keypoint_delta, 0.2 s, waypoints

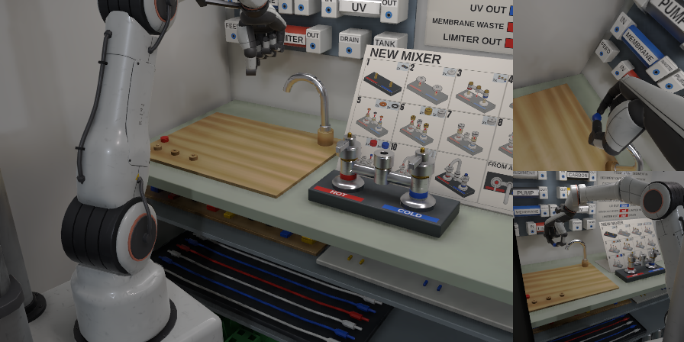R -22 413 1426, 0 100 1, 15 -1 99, 6, tips 24 46 154, 25 83 157, 9 63 91, -14 60 82, -31 58 74. Base. Camera 587, -2 43 90, 100 4 0

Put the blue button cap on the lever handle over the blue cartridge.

R561501416503499505501499493t501504499i501497499m500499501r500500500l501500500 B500500500
